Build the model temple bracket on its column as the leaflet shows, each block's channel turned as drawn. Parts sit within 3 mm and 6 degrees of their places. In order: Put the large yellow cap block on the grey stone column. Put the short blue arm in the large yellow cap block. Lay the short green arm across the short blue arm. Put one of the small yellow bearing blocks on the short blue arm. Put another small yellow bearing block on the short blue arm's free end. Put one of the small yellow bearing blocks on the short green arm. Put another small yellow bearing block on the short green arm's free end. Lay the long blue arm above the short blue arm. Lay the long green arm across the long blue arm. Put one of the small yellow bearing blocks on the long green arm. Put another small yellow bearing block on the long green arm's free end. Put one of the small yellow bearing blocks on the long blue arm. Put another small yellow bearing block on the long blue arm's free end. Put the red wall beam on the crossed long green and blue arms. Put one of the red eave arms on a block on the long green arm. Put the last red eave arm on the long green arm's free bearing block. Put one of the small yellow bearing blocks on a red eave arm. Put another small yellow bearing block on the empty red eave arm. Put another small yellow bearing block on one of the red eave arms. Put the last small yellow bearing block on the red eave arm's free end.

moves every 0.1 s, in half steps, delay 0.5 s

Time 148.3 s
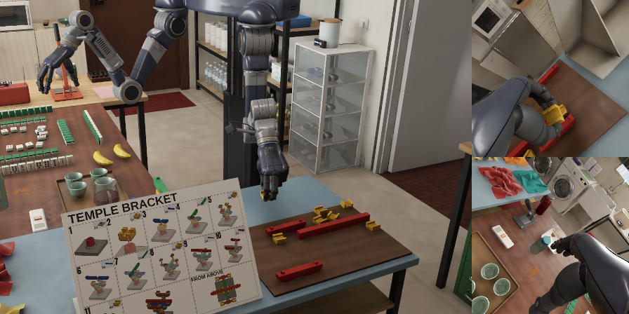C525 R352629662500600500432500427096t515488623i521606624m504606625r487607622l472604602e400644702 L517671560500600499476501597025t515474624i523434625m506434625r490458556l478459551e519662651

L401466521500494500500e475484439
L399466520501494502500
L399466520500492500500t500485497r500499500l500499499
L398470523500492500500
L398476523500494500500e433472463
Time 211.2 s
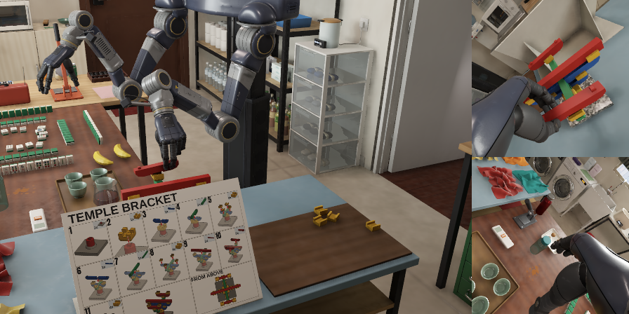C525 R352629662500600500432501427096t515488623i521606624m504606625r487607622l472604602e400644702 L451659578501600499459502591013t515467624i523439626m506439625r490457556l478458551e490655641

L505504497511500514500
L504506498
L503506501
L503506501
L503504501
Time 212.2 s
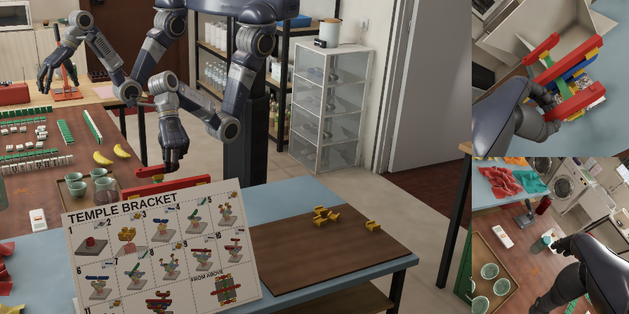C525 R352629662500600500432500427096t515488623i521606624m504606625r487607622l472604602e400644702 L452661577492599507459491591013t515467624i523439626m506439625r490457556l478458551e491655641

L502502504496500497500
L500502500
hold
hold
hold
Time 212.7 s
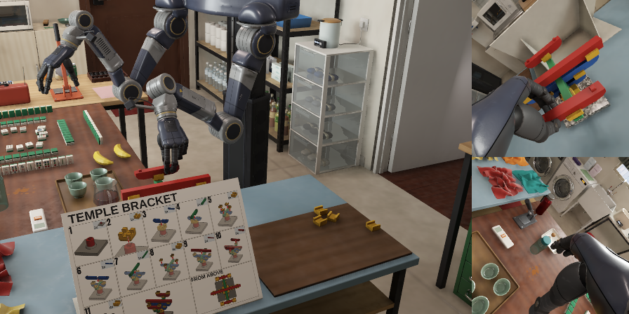C525 R352629662500600500432500427096t515488623i521606624m504606625r487607622l472604602e400644702 L452662578496600496459502591013t515467624i523439626m506439625r490457556l478458551e493657643

Lt501493498i499505498m500504499
Lt499500500i500501500m500501500
Lt500501500i500498500m500498500
Lt500502500i500497500m500497500
Lt500503500i500496500m500496500
Lt500505500i500494500m500495500r500501502l500501501
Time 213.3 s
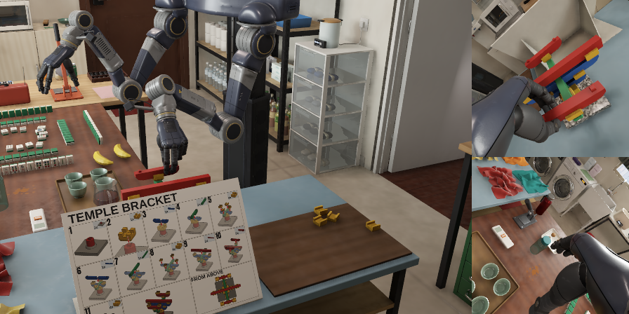C525 R352629662500600500432501427096t515488623i521606624m504606625r487607622l472604602e400644702 L451663577497600496459502591013t515467624i523439626m506439625r490457556l478458551e494657643

Lt500503500i500496500r501504503l500500503
Lt500502500r500501505l500501503
Lr500501503l501502506
Lr500499505
hold
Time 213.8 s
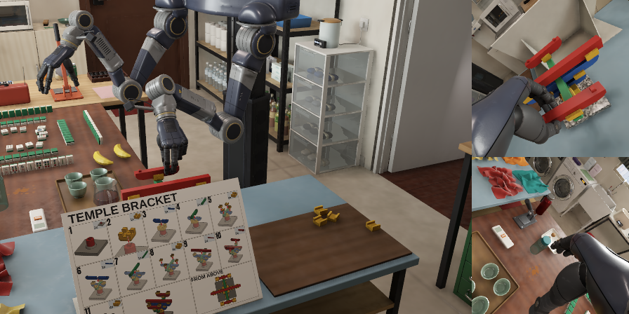C525 R352629662500600500432500427096t515488623i521606624m504606625r487607622l472604602e400644702 L451663577497600496459502591021t515471624i523435626m507435625r490457556l478458551e493657643

Lr500499503l500500502
L503488501r500500502
L503468501
L512448501
L529436499r500501501
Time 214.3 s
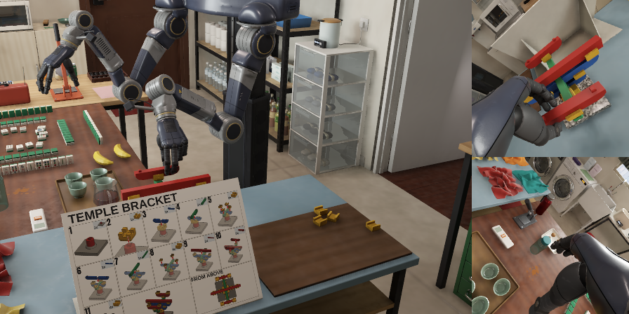C525 R352629662500600500432500427096t515488623i521606624m504606625r487607622l472604602e400644702 L451663577497600496459502591027t515474624i523432626m507432625r490459563l479461558e493657643

L555448498500498500500
L585474497502494499500
L605502496502492499500
L608522494502494499500
L605534496502494499500t500506500i500494500m500494500
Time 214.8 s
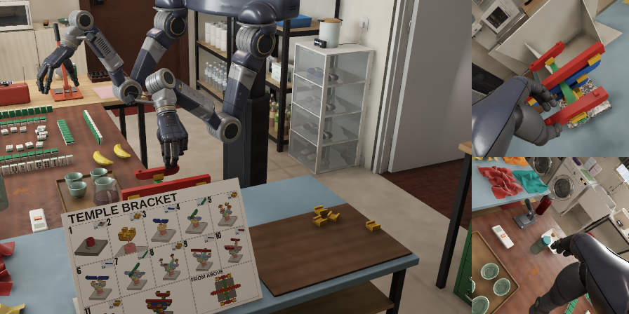C525 R352629662500600500432501427096t515488623i521606624m504606625r487607622l472604602e400644702 L453655577497600496459503591027t515474624i523432626m507432625r490459565l478461559e490655640

L603542497500492500500
L602544495499492498500
L602544495501494497500
L603544497502494499500
L603544497500494500500
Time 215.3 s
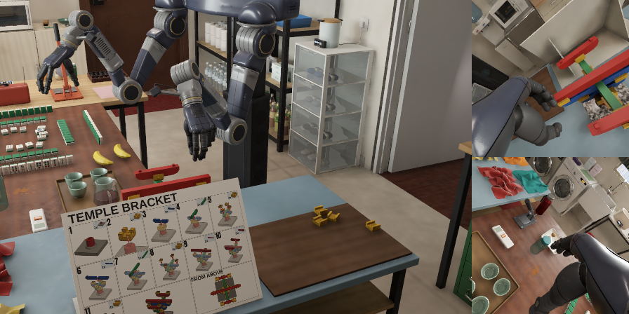C525 R352629662500600500432500427096t515488623i521606624m504606625r487607622l472604602e400644702 L480654576497600497454501589029t515475624i523431626m507431625r490460566l478461559e501659645

L603544497499494498500
L603544497499492498500
L600544496502492499500
L600544496502494499500
L602544495499494498500
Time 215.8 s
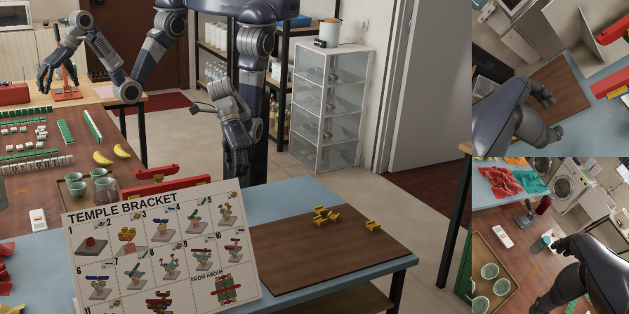C525 R352629662500600500432501427096t515488623i521606624m504606625r487607622l472604602e400644702 L505665575498600498449501586038t515480624i523426626m507426625r490460566l478461559e515662659

L602542495499494498500
L598542497499494498500
L594542497499494498500
L583540497502494499500
L570536497502494499500
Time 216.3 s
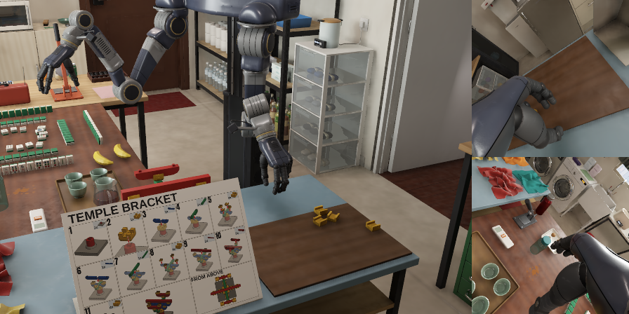C525 R352629662500600500432500427096t515488623i521606624m504606625r487607622l472604602e400644702 L533677574499600499444500583038t515480624i523426626m507426625r490460566l478461559e517662666

L553530499499496498500
L538524500
L522516500499498498500
L510506502
hold
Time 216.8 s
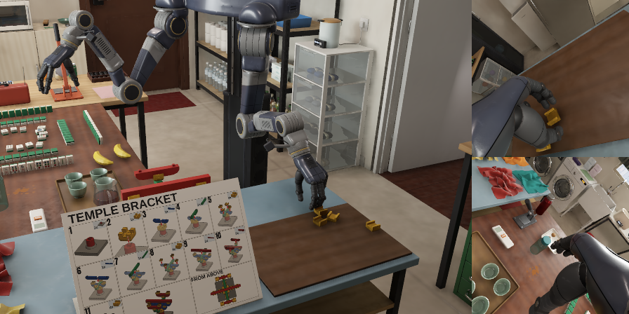C525 R352629662500600500432500427096t515488623i521606624m504606625r487607622l472604602e400644702 L558689573499600500440499580038t515480624i523426626m507426625r490460566l478461559e514662661

hold
hold
hold
hold
L498500501
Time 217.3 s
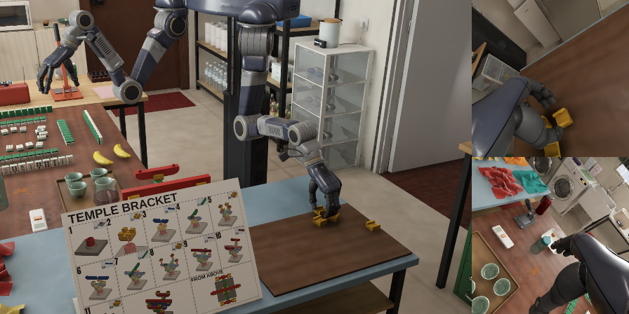C525 R352629662500600500432500427096t515488623i521606624m504606625r487607622l472604602e400644702 L566694573501600500438500579038t515480624i523426626m507426625r490460566l478461559e514662660

hold
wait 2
L502508504501500502500
L502518504
L501524502
L501524502
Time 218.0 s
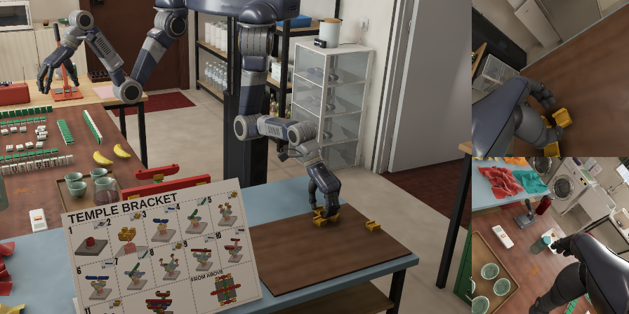C525 R352629662500600500432500427096t515488623i521606624m504606625r487607622l472604602e400644702 L565694572501600500438501579038t515480624i523426626m507426625r490460566l478461559e514662660

L501522502
L501518502
L501512502
L501508502
hold
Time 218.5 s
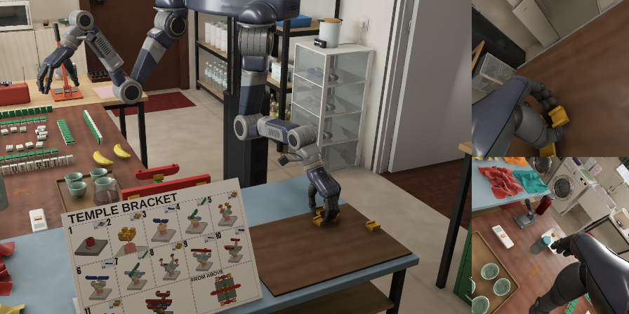C525 R352629662500600500432500427096t515488623i521606624m504606625r487607622l472604602e400644702 L565699573500600500438500579038t515480624i523426626m507426625r490460566l478461559e514662661

hold
Lt500496500i500505500m500504500
Lt500495500i500506500m500505500
Lt500495500i500506500m500505500
Lt500496500i500506500m500505500
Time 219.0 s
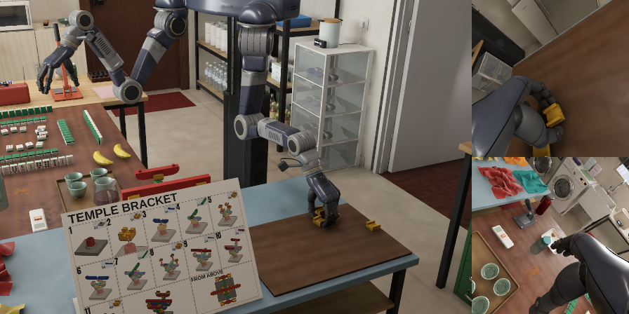C525 R352629662500600500432500427096t515488623i521606624m504606625r487607622l472604602e400644702 L565702573500600500438500579038t515480624i523426626m507426625r490460566l478461559e514662662

Lt500496500i500506500m500505500
Lt500499500i500502500m500501500
Lt501492498i500503498m500502498r500500499l501500499
Lt502486497i499506498m499505498r500500497l501500497
Lt502483495i499508497m499507497
Li499508498r500500497l501500497
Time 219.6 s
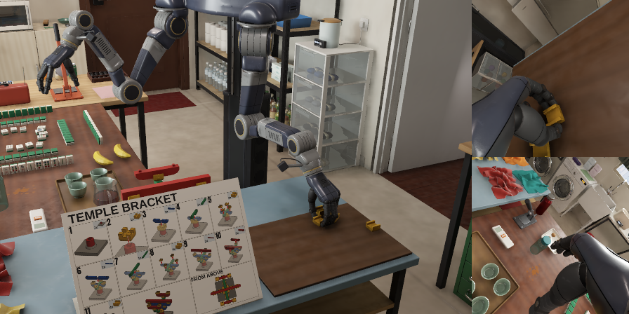C525 R352629662500600500432500427096t515488623i521606624m504606625r487607622l472604602e400644702 L565702573500600500438500579028t515475625i524433626m507432626r490460566l478461559e514662662

Li499509498m500508498r500500497l501499498
Ll501499498
Lr500500497l500500498
L501496502
L496480502r500499497l500500498
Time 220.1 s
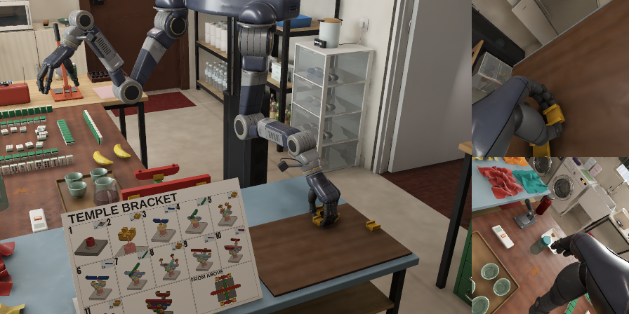C525 R352629662500600500432500427096t515488623i521606624m504606625r487607622l472604602e400644702 L565702573500600500438500579025t515474624i524434625m506433625r490460563l479461557e514662662

L487462502
L464454500498502501500
L439454498500504500500t501484496r499499498l500499499
L420454495500504500500
L409454491501504502500
